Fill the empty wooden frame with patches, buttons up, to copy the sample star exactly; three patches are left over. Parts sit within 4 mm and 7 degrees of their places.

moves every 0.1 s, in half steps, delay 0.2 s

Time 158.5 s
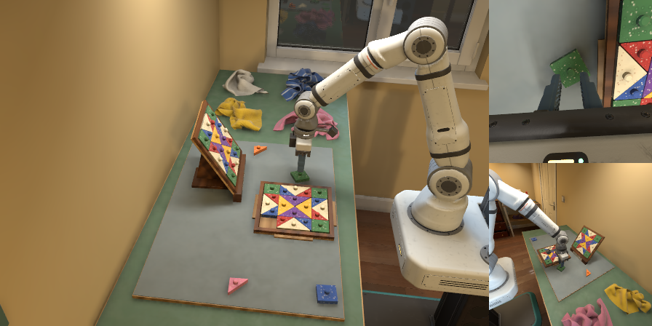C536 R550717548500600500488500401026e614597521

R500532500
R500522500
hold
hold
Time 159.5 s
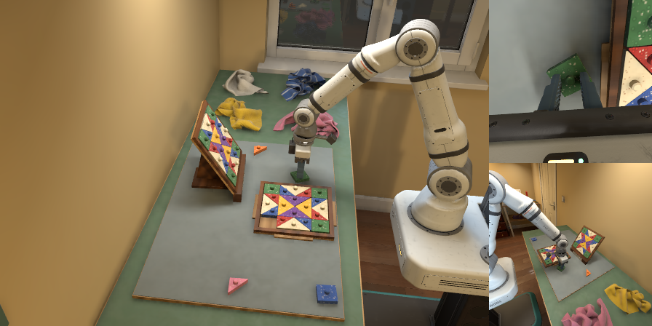C536 R550724548500600500487500401026e610599523

hold
hold
hold
hold
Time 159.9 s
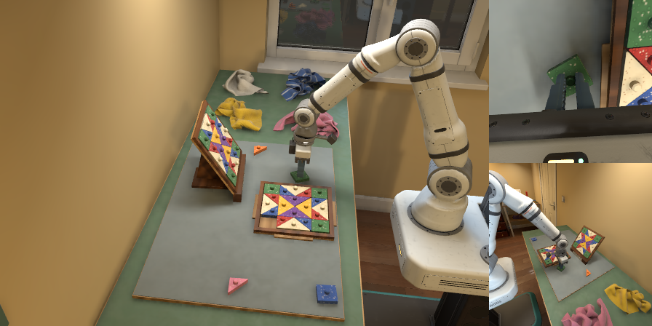C536 R550724548500600500487500401012e611599523

R500486500
R500462500
R494446489500502500500
R484448468500506500500
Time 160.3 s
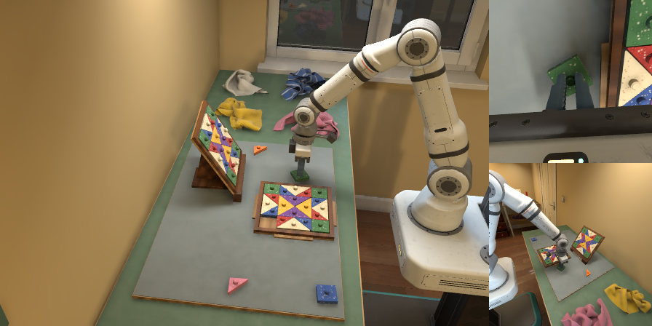C536 R550722548500600500487500401012e611599523

R472460446500512498500
R464476426498516500500
R456488414498518500500
R451494407498520500500
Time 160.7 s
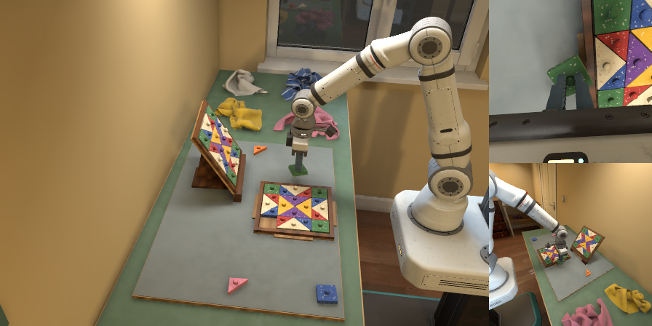C536 R546712539500600501481501402012e616596518

R450498403500520502500
R452500403500520502500
R450500403498520500500
R448502402498520500500
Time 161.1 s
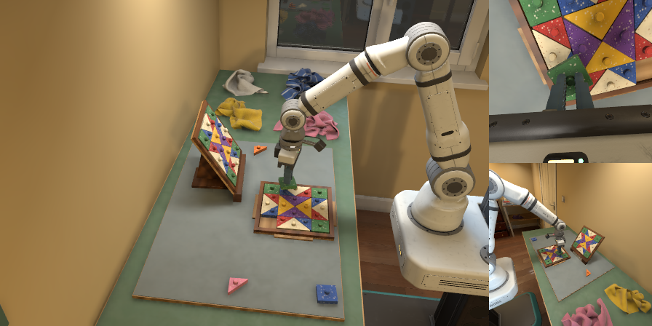C536 R536711519500600501467501406012e611597512

R451506407500520502500
R458510414500518502500
R466516432498514502500
R475524452498510500500
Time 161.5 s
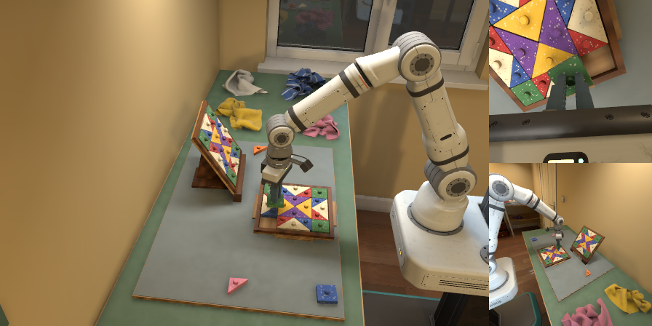C536 R526711498500600501453501412012e603601504

R485522473498506500500
R492510488
R498502498
hold
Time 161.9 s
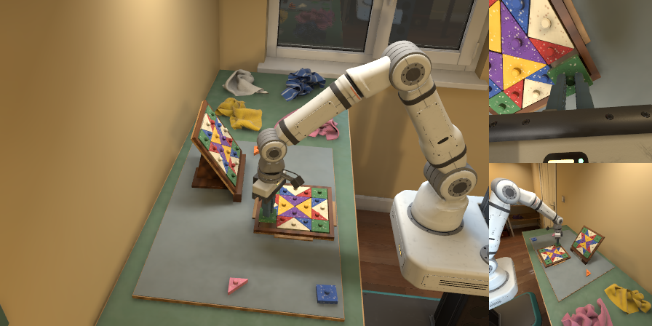C536 R521716489501600500447500415012e597605500

hold
hold
R504510501
R506520501
R504526501
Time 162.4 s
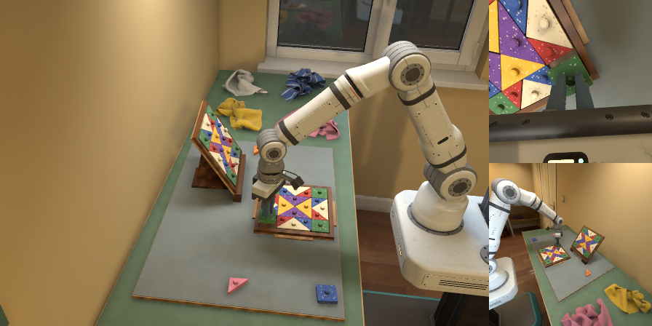C536 R521716489501600500447500415012e597605500

R502522500
R502518500
R502512500502500502500
R502508500
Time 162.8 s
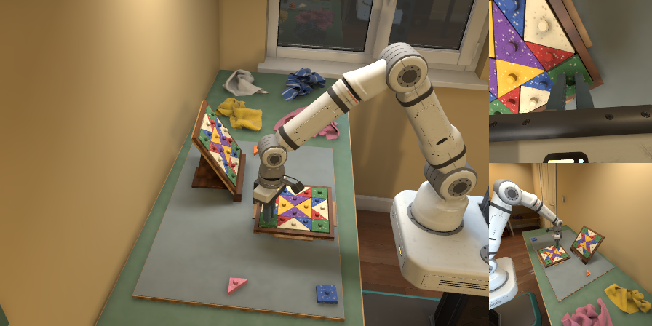C536 R522720489501600500447500415012e595606499

R502502500500500500500
hold
hold
R500498500500500500526
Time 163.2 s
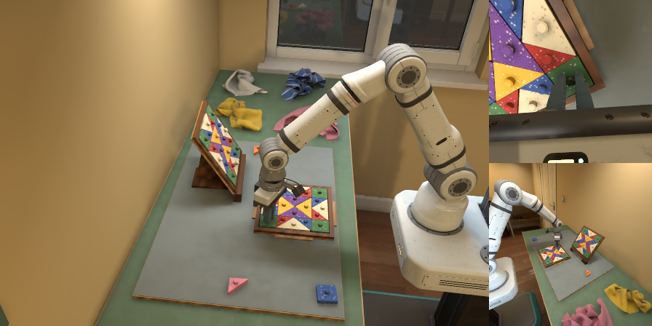C536 R522722489500600500447500415012e595606499

hold
R500500500
hold
R500500500
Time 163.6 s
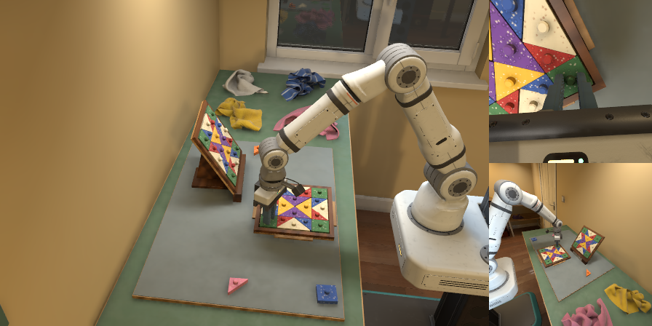C536 R522722489500600500447500415022e595606499

hold
hold
R500488500
R500472500
R502458500
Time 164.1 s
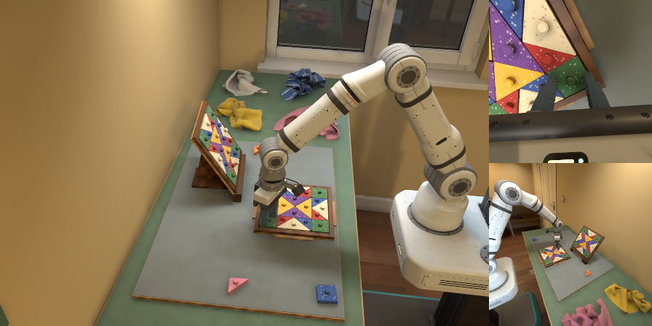C536 R522722489500600500447500415038e595606499

R504452499
R505440497
R509424494
R518412489
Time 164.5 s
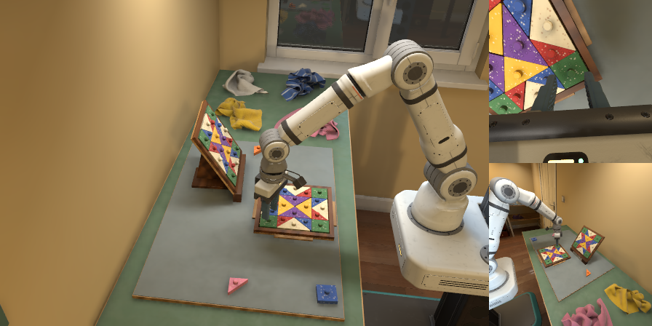C536 R523714489500600500447500415038e599604500

R527410485
R534418480
R540430475
R539450477
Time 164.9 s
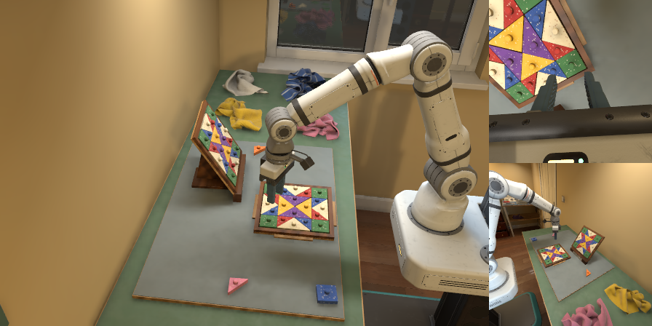C536 R526696487500600500447500415038e609598500

R532470482
R518486489
R507496495
hold
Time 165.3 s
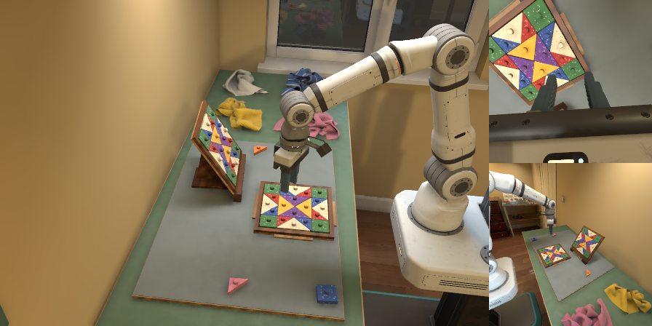C536 R534685483500600500447500415038e619594500

R500500500
hold
hold
hold
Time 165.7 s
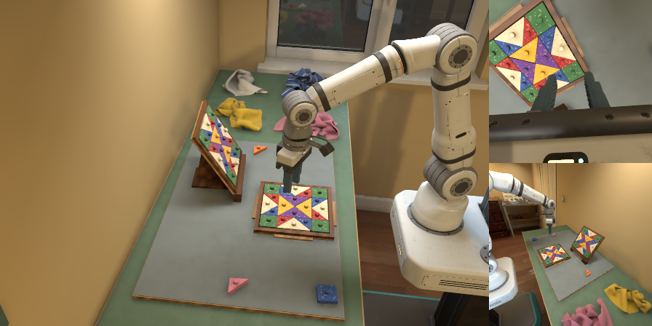C536 R535685482500600500447500415038e620594500

hold
hold
hold
hold
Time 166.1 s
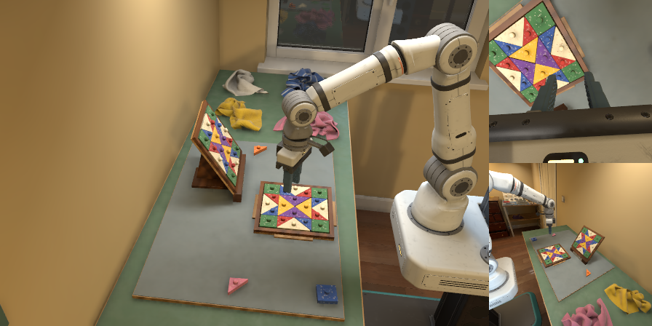C536 R535685482500600500447500415038e620594500

done
